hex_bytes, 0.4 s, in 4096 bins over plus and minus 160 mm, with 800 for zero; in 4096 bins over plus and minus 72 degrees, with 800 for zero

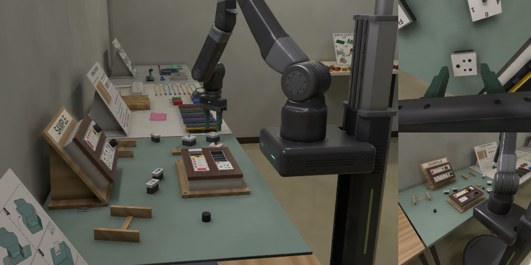R 53 483 1686, 0 100 0, -71 0 71, 53. Base. Camera 544, 0 29 96, 100 1 0

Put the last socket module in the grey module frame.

7FC7FC9038028007F2E20800800800
